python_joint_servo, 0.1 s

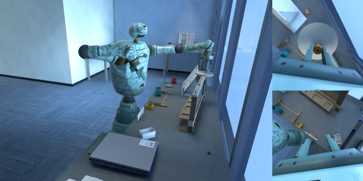R joints 58 111 -38 135 144 -77 -7, 326 -332 382, 25 40 -88, 84 -54 -1, 56. L joints 101 32 -76 48 129 -130 113, 626 336 356, 0 0 -100, 77 -64 0, 28. Torso joints 319. Base. Camera 915 -1426 744, -47 81 -35, 86 51 2
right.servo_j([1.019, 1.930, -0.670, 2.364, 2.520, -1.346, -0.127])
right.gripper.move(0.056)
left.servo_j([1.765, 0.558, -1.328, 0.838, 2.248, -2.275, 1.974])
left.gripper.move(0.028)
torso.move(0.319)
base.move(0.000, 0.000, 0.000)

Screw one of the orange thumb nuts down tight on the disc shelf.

left.servo_j([1.758, 0.558, -1.326, 0.838, 2.239, -2.266, 1.968])
left.gripper.move(0.018)
